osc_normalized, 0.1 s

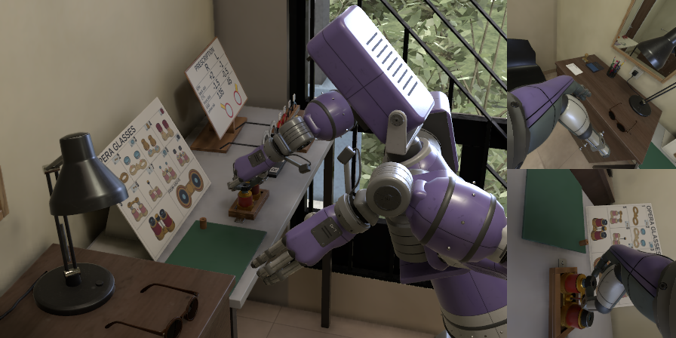R 485 -363 74, 32 -46 -83, 82 57 0, 13, tips 18 27 107, 17 65 109, 7 45 63, -10 43 56. L 296 363 382, 48 -57 -67, -62 -76 20, 96, tips 15 12 123, 21 -106 124, 4 -106 125, -13 -107 122. Base. Camera 162 1536 1169, 14 -87 -48, -99 -14 -2

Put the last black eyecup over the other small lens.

[-0.001, -0.003, -0.010, 0.000, 0.000, 0.000, 1.00, 0.000, 0.000, 0.000, 0.000, 0.000, 0.000, 0.000, 0.000, 0.000, 0.000, 0.000, 0.000, 0.000, 0.000, 0.000, 0.000, 0.000, 0.000, -1.00, 0.000, 0.000, 0.000, 0.000, 0.000, 0.000, 0.000, 0.000, 0.000, 0.000, 0.000, 0.000, 0.000, 0.000, 0.000]
